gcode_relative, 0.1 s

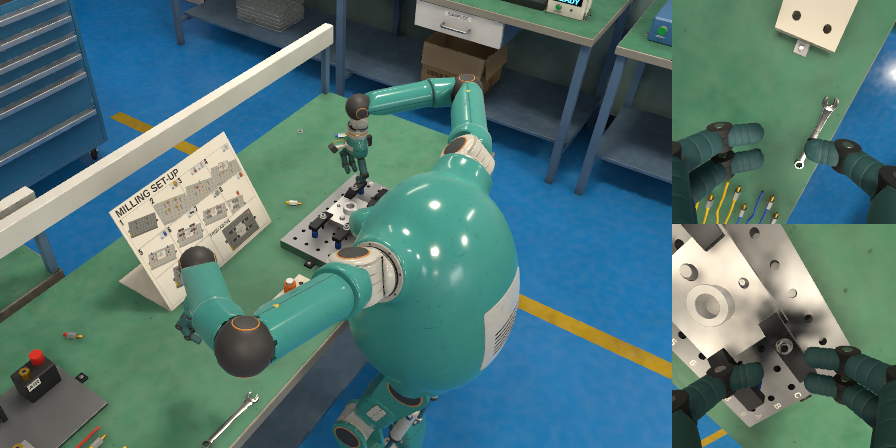R 382 -318 116, 1 1 -100, 86 -52 0, 30, tips 0 -24 130, 12 23 131, -12 23 131. L 278 401 164, 1 0 -100, -95 -30 -1, 30, tips 0 24 130, 12 -23 131, -12 -23 131. Base. Camera -456 1009 1311, 42 -62 -66, -82 -57 1

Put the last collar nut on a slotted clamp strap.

T2 G91 G1 X0.0 Y0.0 Z0.0 A0.0 B0.0 C0.0 S30.3
M100 (base) -0.2 -1.6 0.3
